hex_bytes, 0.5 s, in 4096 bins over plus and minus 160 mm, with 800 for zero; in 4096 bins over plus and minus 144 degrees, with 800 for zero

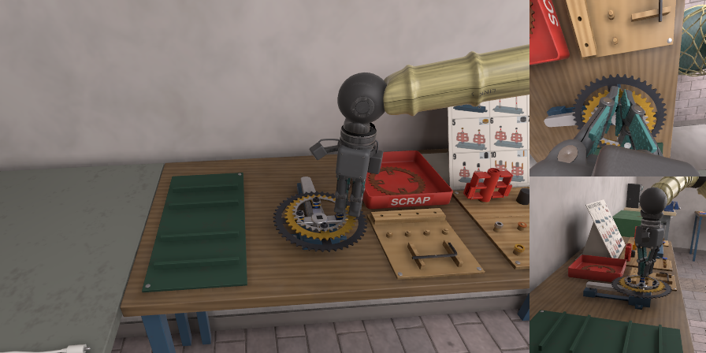R 165 464 601, 0 100 0, -37 0 -93, 8. Camera 558, -1 55 84, 100 2 0

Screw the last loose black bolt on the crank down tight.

7A38A58038047FDB45FFF
